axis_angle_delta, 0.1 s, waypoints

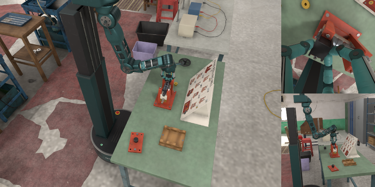R 429 106 189, 1 5 -100, 0 -100 -5, 23, tips 0 -39 153, 8 5 150, -8 5 149. Base. Camera 607 -955 1233, -23 62 -75, 95 32 -2

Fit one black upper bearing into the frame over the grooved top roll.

position: -0.1 0.0 -1.5; rotation: -0.03 1.00 0.00 0.9; gripper: 0.8; thumb: 0.0 1.9 -0.5; index: -1.1 -0.7 -0.7; middle: 0.9 -0.5 -0.6
base: 0.0 0.0 0.0
